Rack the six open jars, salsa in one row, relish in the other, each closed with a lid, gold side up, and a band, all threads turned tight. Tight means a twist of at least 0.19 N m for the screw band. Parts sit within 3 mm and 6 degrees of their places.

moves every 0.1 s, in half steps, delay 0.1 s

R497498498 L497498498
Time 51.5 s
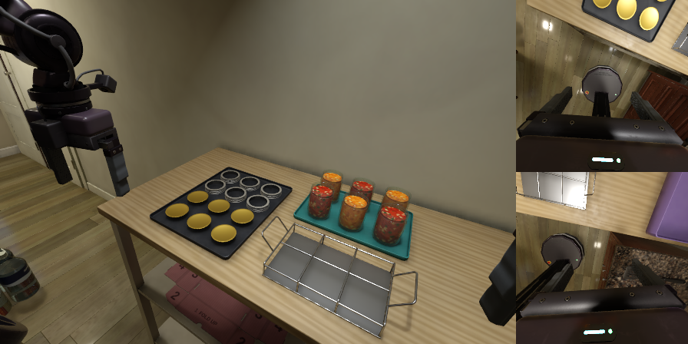C528 R563550276500600500596500472110e515468217 L431558339500600500596500472110e364452309

R497494498 L497496498
R497486498e502488504 L498488499e503488502
R498474499e503476502 L497474500e505476504
R498464499e505466504 L496464499e503464502
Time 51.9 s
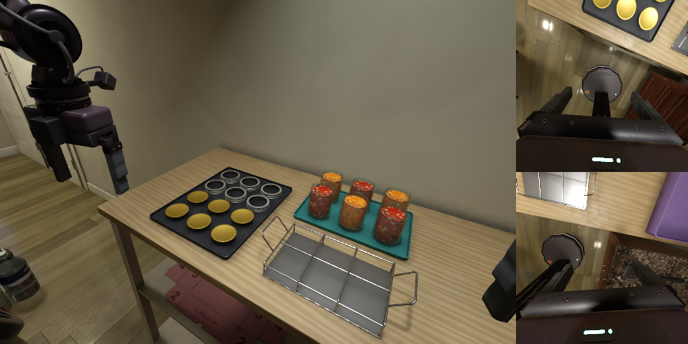C528 R563548276500600500596500472110e515467218 L431556339500600500596500472110e364451309

R496456499e502460504 L497456498e503460500
R496446499e498456506 L497448498e500458497
R497450498e499458504 L497452498e501460498
R497458498e502460504 L497460498e504462501
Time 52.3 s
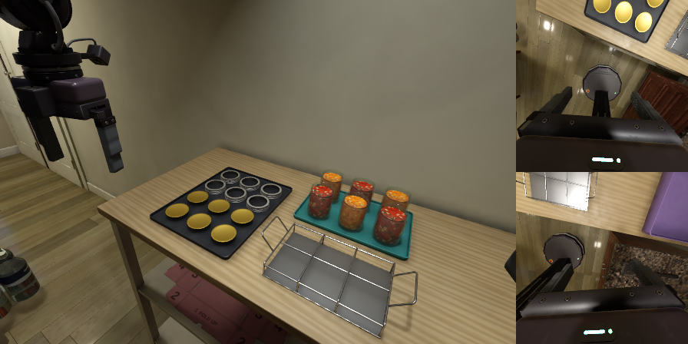C528 R563537276500600500596500472110e515458218 L431546339500600500596500472110e363443308

R497462498e503462502 L498462499e506462502
R498462499e503462502 L498462499e505462504
R498460499e503462502 L497462498e503462502
R497460498e503462502 L496462499e503462502
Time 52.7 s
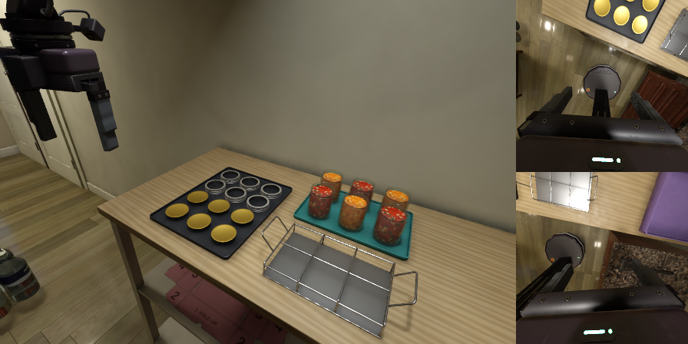C528 R563529276500600500596500472110e514450218 L431537339500600500596500472110e363434308

R494460498e503462502 L496460499e503462502
R496458499e502460504 L497458498e503462502
R497458498e502460504 L497460498e504460501
R497460498e503462502 L497460498e504460501
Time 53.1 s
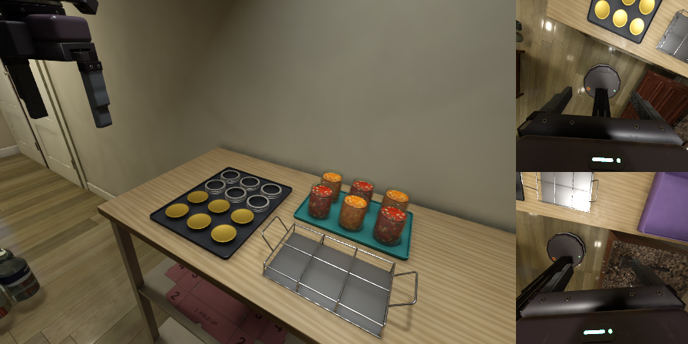C528 R563520276500600500596500472110e514441218 L431528339500600500596500472110e363425308

R498460499e503462502 L497460498e503460502
R498458499e504460505 L497460498e503460502
R497460498e503460502 L496460499e505460504
R496460499e503460502 L496460499e505460504
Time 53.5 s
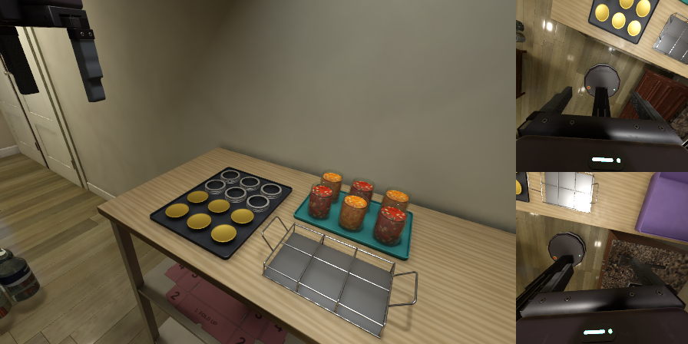C528 R563511276500600500596500472110e515432218 L431519339500600500596500472110e363416308

R496464499e506462502 L497464498e506462505
R497472498e506468502 L497474498e509466507
R497484498e504482501 L498486499e508482506
hold
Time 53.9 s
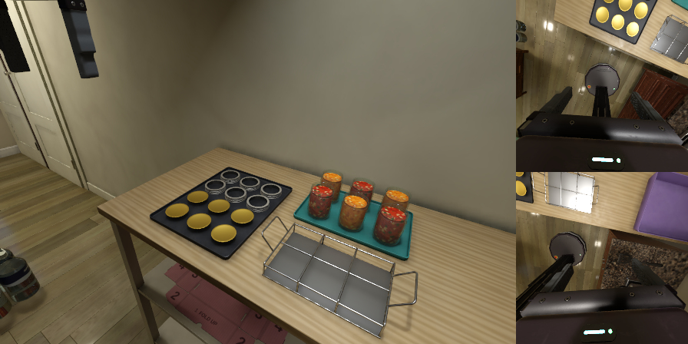C528 R563504276500600500596500472110e515424218 L430513339500600500596500472110e364408309

hold
hold
hold
hold
B502499503
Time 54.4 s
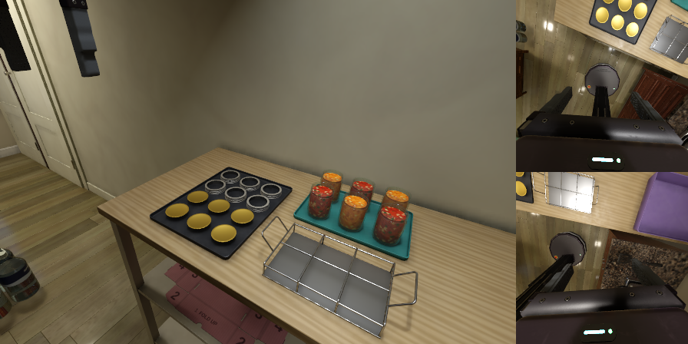C528 R563504276500600500596500472110e515423217 L431513339500600500596500472110e364407309

B508495514
B516490529
L501502506 B524486543
B532482553
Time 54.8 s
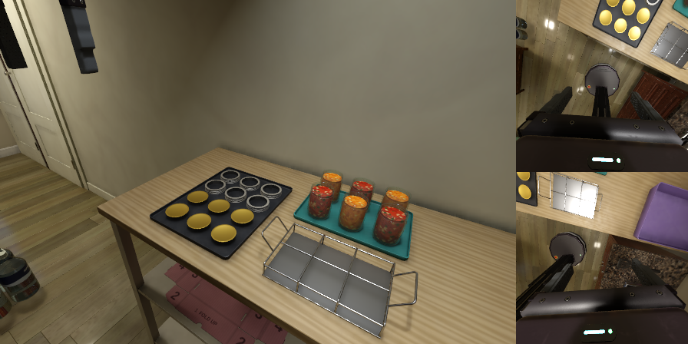C528 R564504288500600500598500478110e519423225 L428512342500600500598500478110e364407310

B537479562
B540478568
B541478570
B540478569
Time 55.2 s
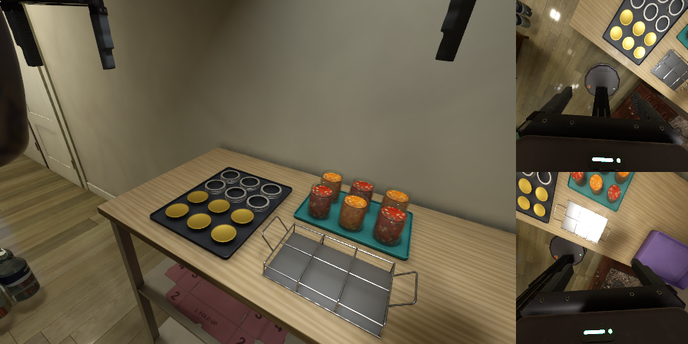C528 R568505333499600500600501498110e534423259 L424513359500600500600500498110e366407313

B537480564
B533482557
B527485546
B519489534
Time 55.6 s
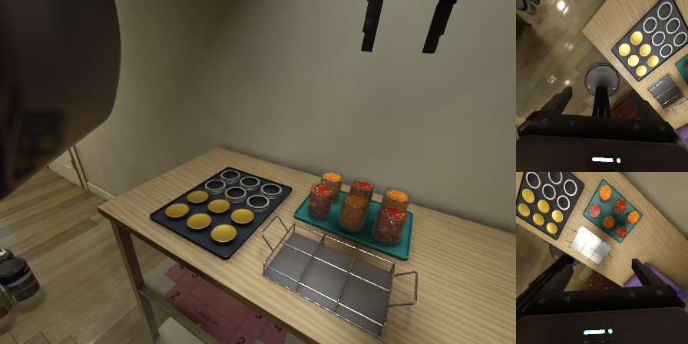C528 R560504374500600499599500517110e542423296 L413513373500600500599500517110e366407316

B511494519
hold
hold
hold
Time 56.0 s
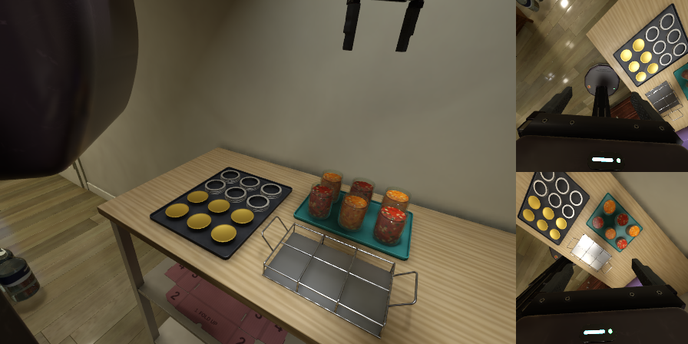C528 R557504384500600499598500521110e543423309 L411513376500600500598500521110e365407317

hold
hold
hold
hold
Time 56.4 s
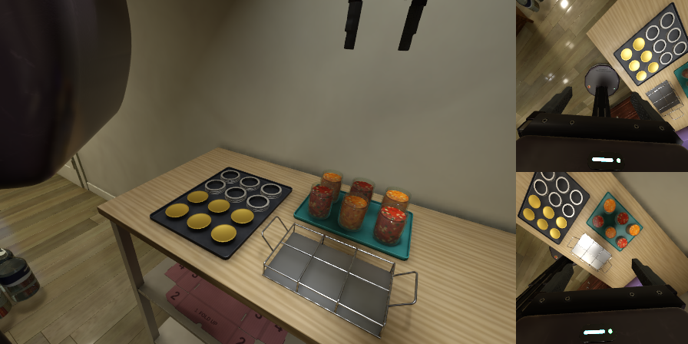C528 R557504383500600500598500521110e543423309 L411513375500600500598500521110e366407318

hold
hold
hold
R498498496
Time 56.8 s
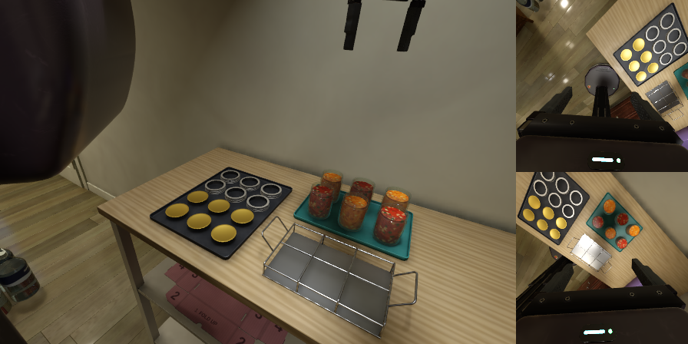C528 R557504383500600500598500521110e543423309 L411513375500600500598500521110e366407317

R500506500500498500500
R502518501499496502500
R504530501499492502500e520520510
R506542499500490503500e528532509
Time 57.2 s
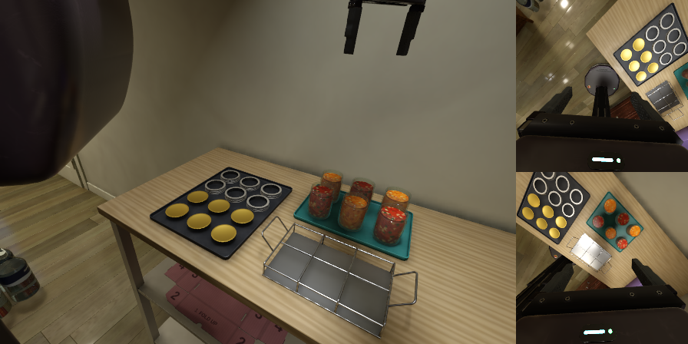C528 R557507384499600499597501524110e544424310 L411513375500600500598500521110e366407318

R505556496500486503500e534540511
R502570497499482504500e538548517
R496582499499478504500e540556523
R488592503499474504500e540564526
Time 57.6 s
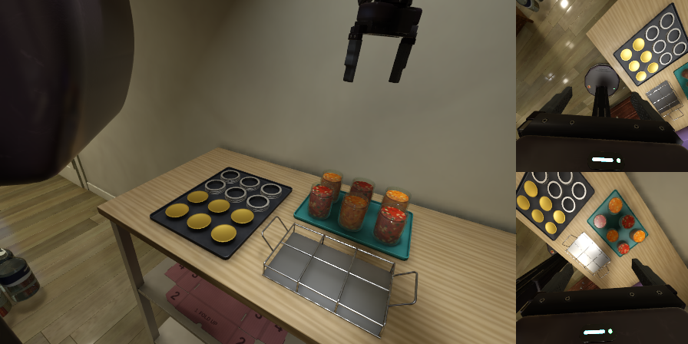C528 R559521384496600498594504535110e551432312 L411513375500600500598500521110e366407317

R476602504498470503500e538572532
R467610507498466503500e535580537
R455612506499462504500e529586540
R442612506499458504500e524590544
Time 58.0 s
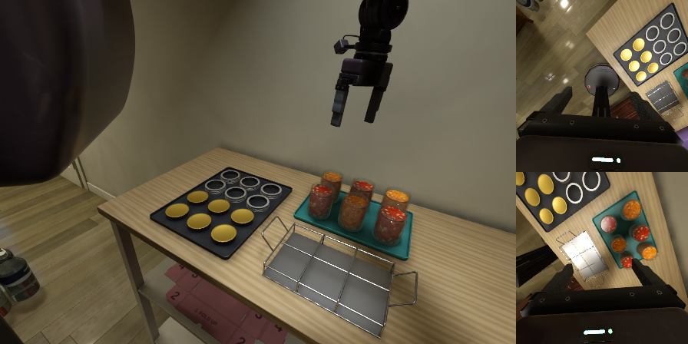C528 R553545386493600495582508557110e559448318 L411513376500600500598500521110e366407317

R430610506500454503500e515592552
R417606506502452501500e508592552
R408596507502450501500
R404586507502448501500 L497500498
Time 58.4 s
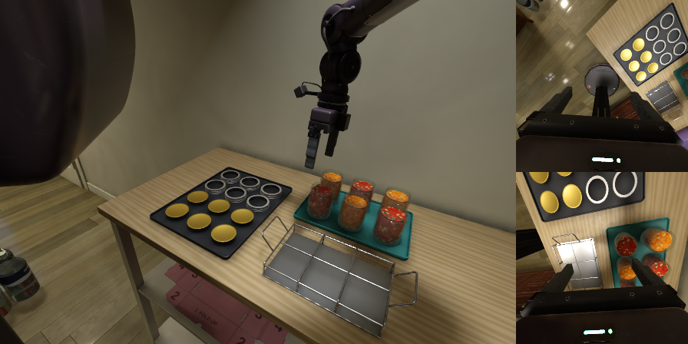C528 R537570388493599493556510582110e563468328 L411513375500600500598500521110e366407317

R402576505503450500500
R401566504506450499500e474572556
R404554504507452501500e469556557
R410542506508456499500
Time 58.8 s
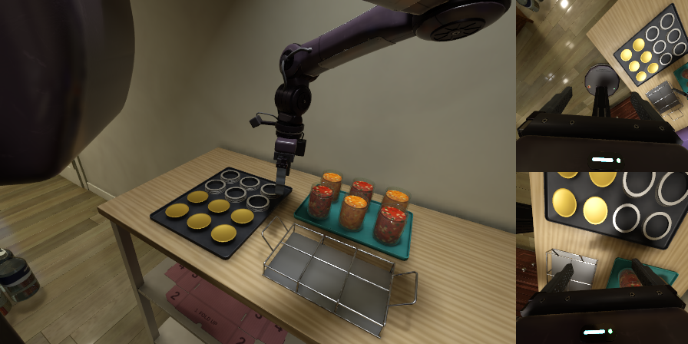C528 R515587390496600493520508598110e559486341 L411513376500600500598500521110e366407317

R418536502507458498500
R427528499507462498500
R439518501507470498500e473528532
R450512499506476499500e476518527
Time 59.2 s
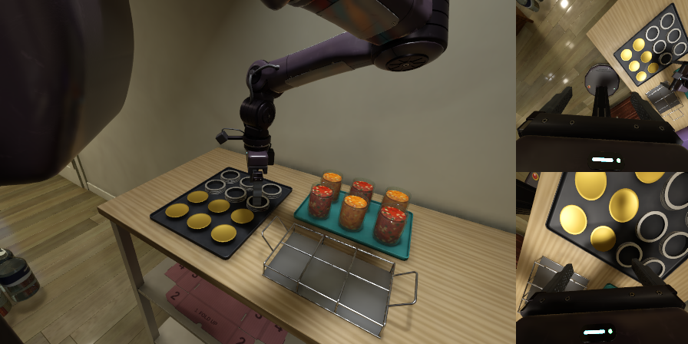C528 R498595392499600497489503599110e553496350 L411513375500600500598500521110e366407317

R464508497506484499500
R480504497503490500500
R490500497
hold
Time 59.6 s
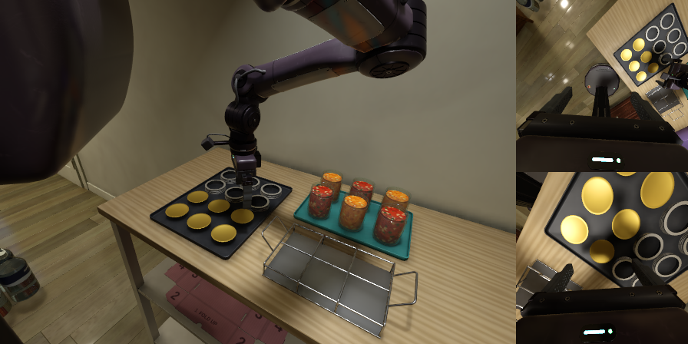C528 R491596392500600500478500597110e549500354 L411513375500600500598500521110e366407317

hold
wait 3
R498496496
hold
hold
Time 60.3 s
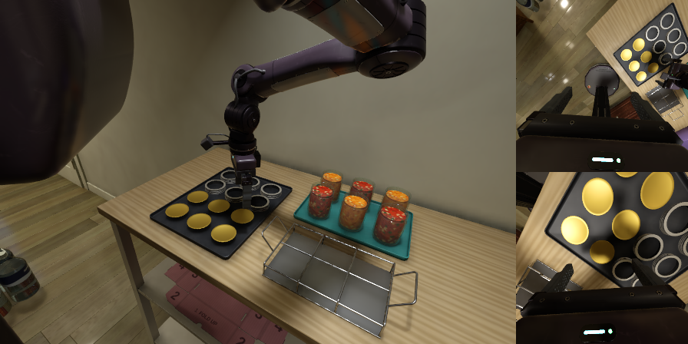C528 R491596392500600500478500598110e549500355 L411513375500600500598500521110e366407317

R500498497
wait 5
R500518497500500500478
R497540498
R497560498
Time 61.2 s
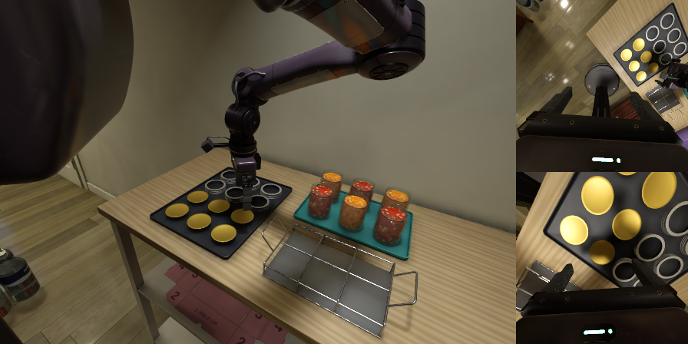C528 R491599392500600500478500598110e549500355 L411513375500600500598500521110e366407317

R498570499
R500562497
R500544497
R497520498
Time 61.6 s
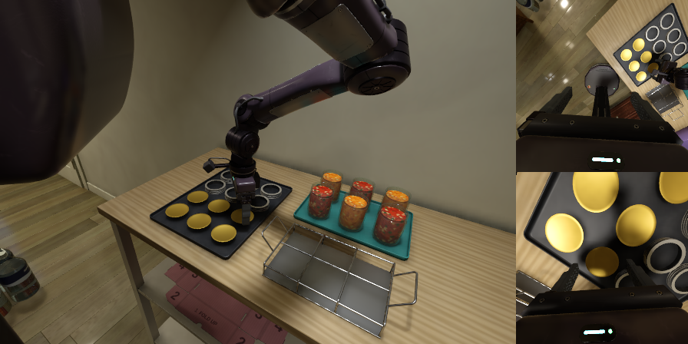C528 R491613392500600499478501597088e545506355 L411513376500600500598500521110e366407317

hold
hold
R500498497
R500498497500500500476
hold
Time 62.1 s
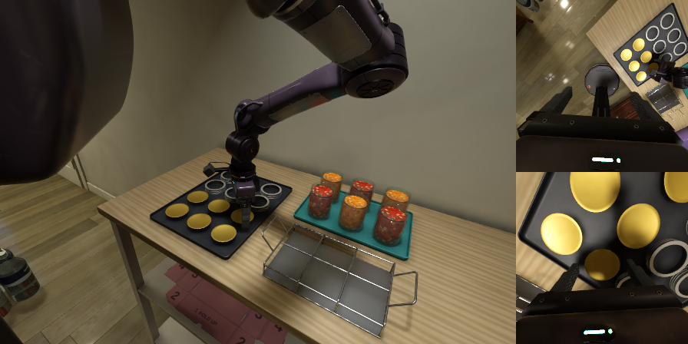C528 R491615392500600500478500598088e544507355 L411513375500600500598500521110e366407317

hold
hold
hold
hold
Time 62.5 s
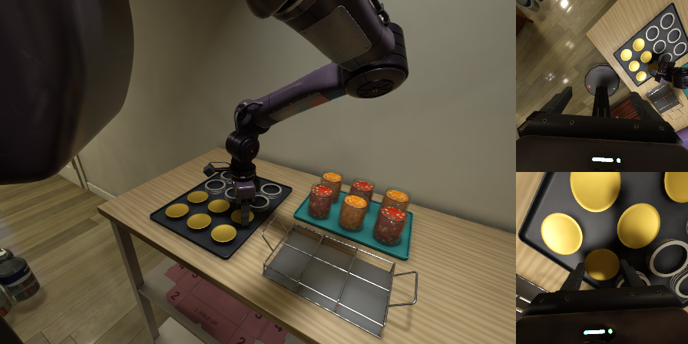C528 R491615392500600499478501598066e544507355 L411513375500600500598500521110e366407318

R498496499
R500484497
R502466497
R510444497
R522426494501502498500
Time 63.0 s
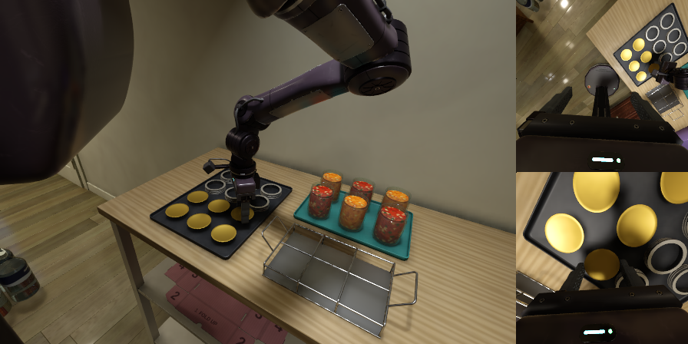C528 R491611391500600499478500598066e546506355 L411513375500600500598500521110e366407317

R551420489501508498500
R578422484500510500500
R600440481499512502500
R614460480500514500500
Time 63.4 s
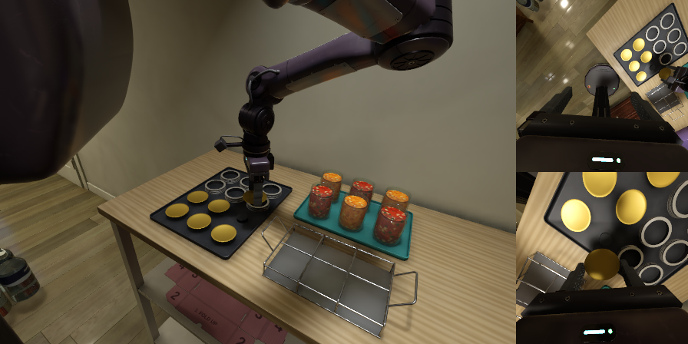C528 R502595390500600500482500598066e555494348 L411513375500600500598500521110e366407317

R618472478500512500500
R618478478500512500500
R620480479500514500500
R620478479500514500500
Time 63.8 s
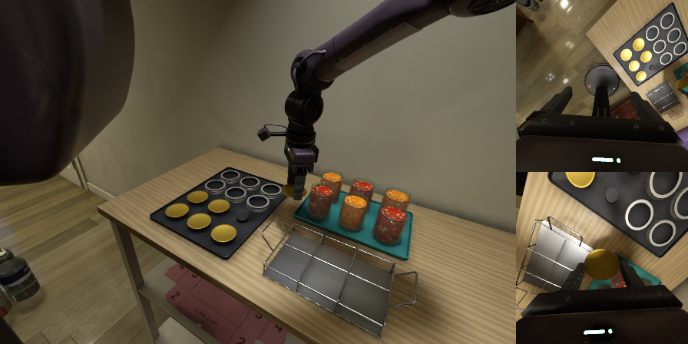C528 R529588385500600500492500600066e562477333 L411513375500600500598500521110e366407318

R620478479500512500500e505458458
R620480479500512500500
R614480480500514500500
R604480480500514497500
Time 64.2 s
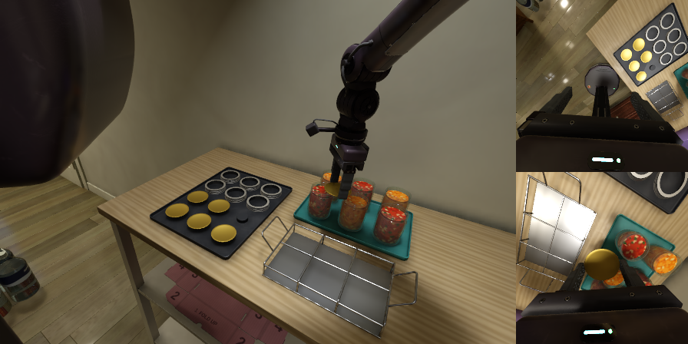C528 R556583381499600500502500600066e564466323 L411513375500600500598500521110e366407317

R583486484501512498500
R561496487500512500500
R535508491500510500500
R511514496501506498500
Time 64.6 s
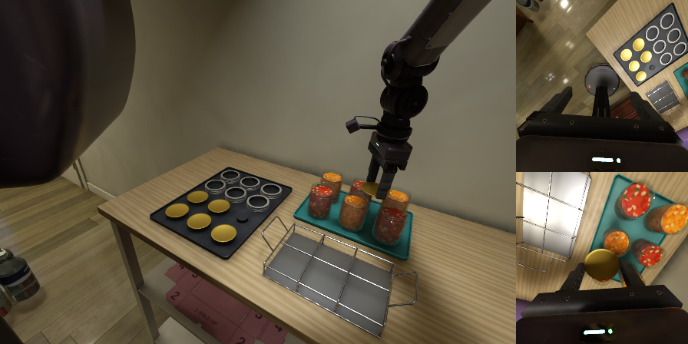C528 R575581377500600500512500599066e563462321 L411513375500600500598500521110e366407317

R500510497
hold
hold
R497498498
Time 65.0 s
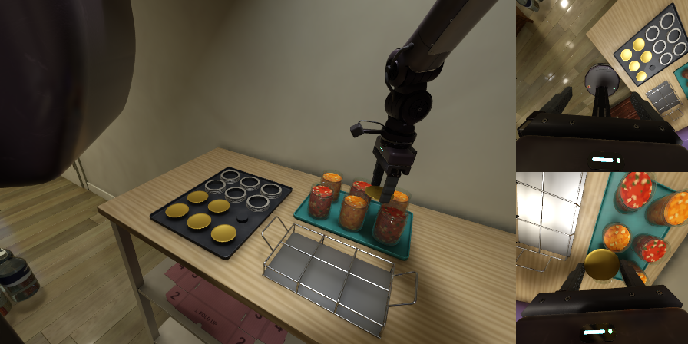C528 R577583377500600500515500599066e563463322 L411513375500600500598500521110e366407317

hold
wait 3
R515506494
R533516493
R547528491
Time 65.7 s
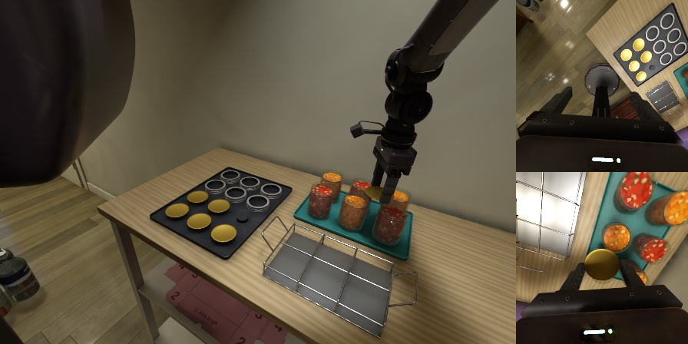C528 R578584377500600500515500599066e563464322 L411513375500600500598500521110e366407317

R553536490
R539536492500500500500
R516530495
R504516495
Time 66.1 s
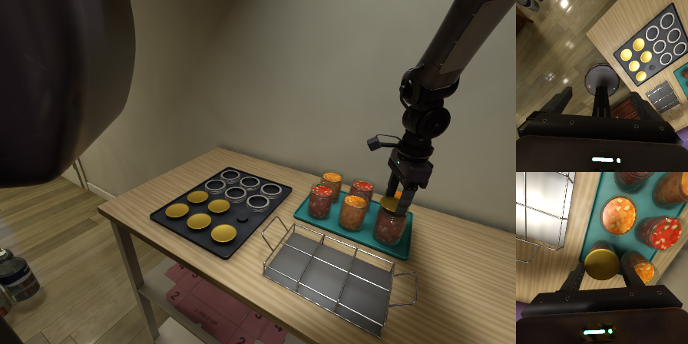C528 R588592375500600500515500599066e564469326 L411513375500600500598500521110e366407317

hold
hold
hold
R498498499500500500510
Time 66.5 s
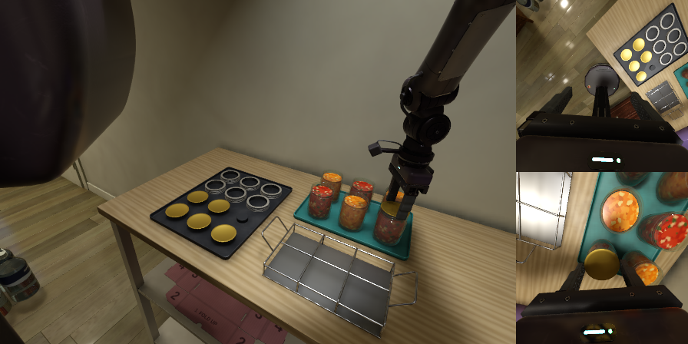C528 R589594375500600500515500599066e564470327 L411513375500600500598500521110e366407317

hold
hold
hold
R498498496
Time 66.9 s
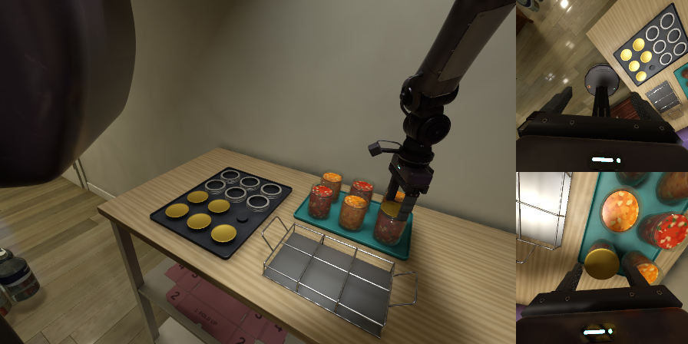C528 R589594375500600500515500599076e564470327 L411513375500600500598500521110e366407317

R498506496
R498516496
R500518497
R500516497
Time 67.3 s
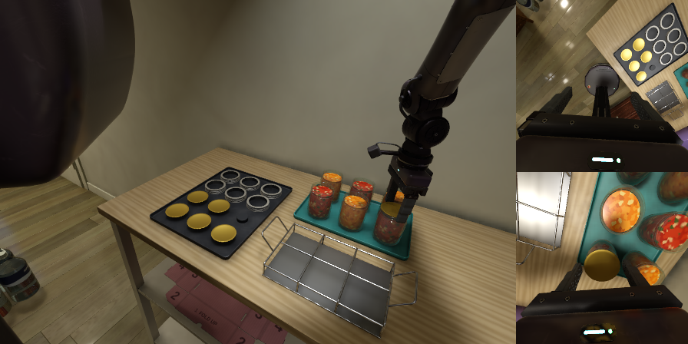C528 R589596375500600500515500599076e563472328 L411513375500600500598500521110e366407317

hold
hold
hold
hold
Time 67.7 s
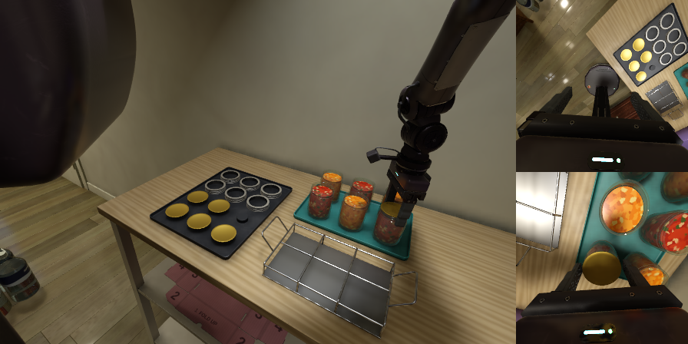C528 R589598375500600500515500599076e563473329 L411513376500600500598500521110e366407317

R500498497500500500474
hold
hold
hold
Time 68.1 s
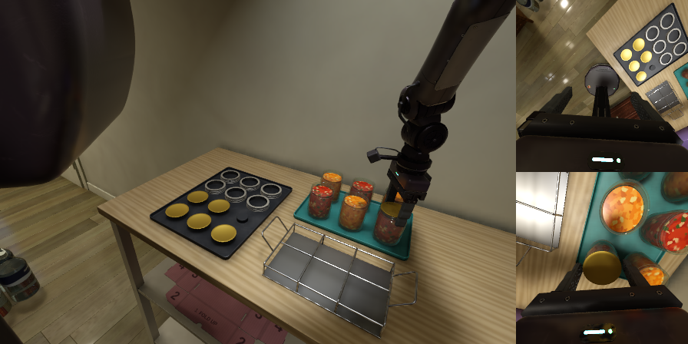C528 R589598375500600500515500599074e563473329 L411513375500600500598500521110e366407317

hold
hold
hold
hold
R497498498500500500510
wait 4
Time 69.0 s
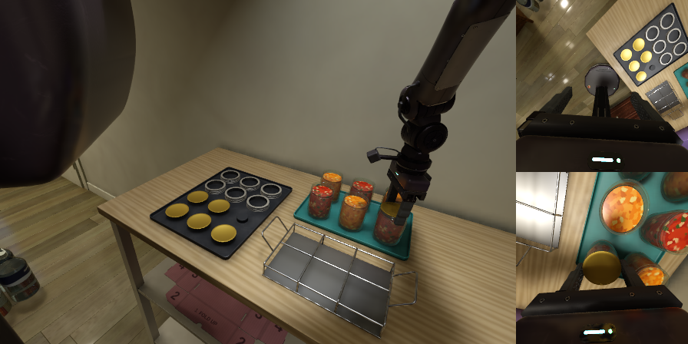C528 R589598375500600500515500599069e563473329 L411513375500600500598500521110e366407317

hold
R500498497500492500500
R500498497500474500500
R500498497501446498500
